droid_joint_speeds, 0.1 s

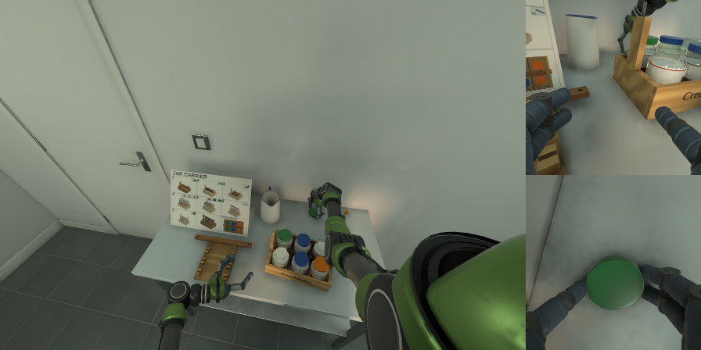R joints 32 37 44 26 -49 137, 654 -532 17, 0 0 -100, -100 0 0, 51, tips 0 -34 145, 12 34 147, -12 34 147. L joints -10 -4 83 81 -89 -3, 469 -62 82, 49 -85 -21, -87 -50 0, 85, tips 0 52 145, 12 -51 147, -12 -50 146. Torso joints 704. Base. Head -20 41. Camera 114 -31 878, 71 -26 -66, -34 -94 0

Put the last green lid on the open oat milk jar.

[0.00, 0.00, 0.00, 0.00, 0.00, 0.00, 0.71, 0.000, 0.000, 0.000, 0.000, 0.000, 0.000, 0.000, 0.000, 0.000, 0.00, 0.00, 0.00, 0.00, 0.00, 0.00, 0.32, 0.000, 0.000, 0.000, 0.000, 0.000, 0.000, 0.000, 0.000, 0.000, 0.000, 0.000, 0.000, 0.00, 0.00, 0.00]
